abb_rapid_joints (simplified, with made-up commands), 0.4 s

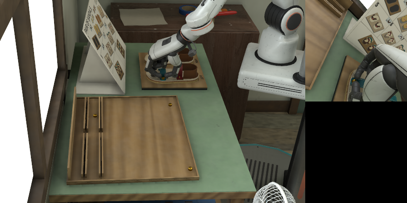R joints -42 12 132 -79 33 83, 471 247 36, -1 -21 -98, 99 14 -4, 1, tips 23 50 154, 26 80 156, 10 64 90, -14 61 80, -32 59 72. Torso joints 533. Base. Camera 86 1765 923, 23 -81 -54, -96 -29 4
MoveAbsJ [-42.3,12.0,132.0,-78.5,33.4,82.6], v10, fine, tool0;
g_MoveTo 1.1;
Set_thumb [23.4,49.5,154.1];
Set_index [26.0,80.3,156.3];
Set_middle [9.5,63.5,89.7];
Set_ring [-14.4,60.7,79.9];
Set_little [-31.7,59.2,72.3];
Set_torso [532.7];
Set_base [0.0,0.0,0.0];

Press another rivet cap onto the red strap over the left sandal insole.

MoveAbsJ [-43.7,9.5,130.9,-72.8,36.4,75.9], v80, fine, tool0;
g_MoveTo 4.9;
Set_thumb [23.6,46.7,154.0];
Set_index [25.1,84.5,156.2];
Set_middle [8.5,63.0,102.0];
Set_ring [-14.3,56.5,88.3];
Set_little [-30.7,55.9,82.2];
Set_base [0.0,-0.1,0.0];
